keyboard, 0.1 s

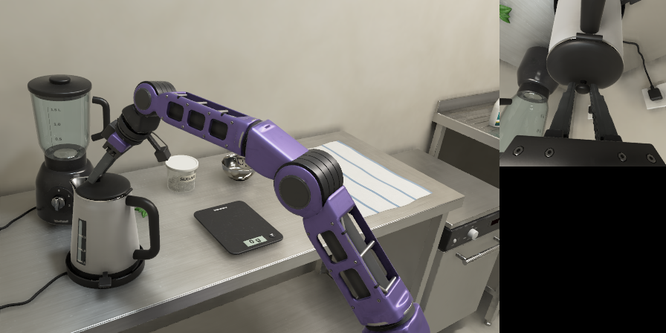R -283 534 972, -54 82 17, -28 1 -96, 23. Camera 775, 4 45 89, 100 -9 0

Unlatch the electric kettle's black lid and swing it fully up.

> d1 r2 x5
